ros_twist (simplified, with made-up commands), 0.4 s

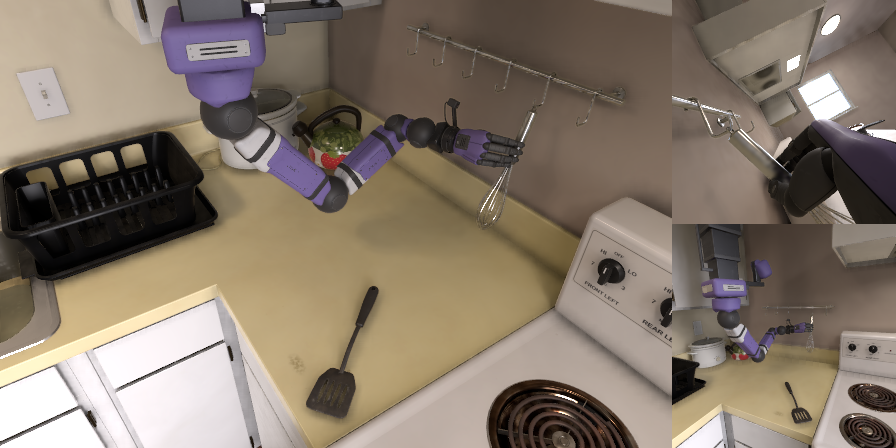R 626 -84 332, 92 -36 -16, -28 -88 40, 15, tips 15 29 122, 22 60 122, 5 58 123, -13 56 120, -28 57 107. Base. Camera 10 -922 850, 18 77 -61, 97 -23 -1

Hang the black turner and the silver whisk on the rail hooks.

twist: {linear: {x: 0.057, y: 0.031, z: -0.021}, angular: {x: 0.37, y: -0.56, z: 0.15}}
gripper: {position: 0.000}
thumb: {thumb_x: 0.000, thumb_y: 0.000, thumb_z: 0.000}
index: {index_x: 0.000, index_y: 0.000, index_z: 0.000}
middle: {middle_x: 0.000, middle_y: 0.000, middle_z: 0.000}
ring: {ring_x: 0.000, ring_y: 0.000, ring_z: 0.000}
little: {little_x: 0.000, little_y: 0.000, little_z: 0.000}
cmd_vel: {linear: {x: 0.000, y: 0.000}, angular: {z: 0.000}}
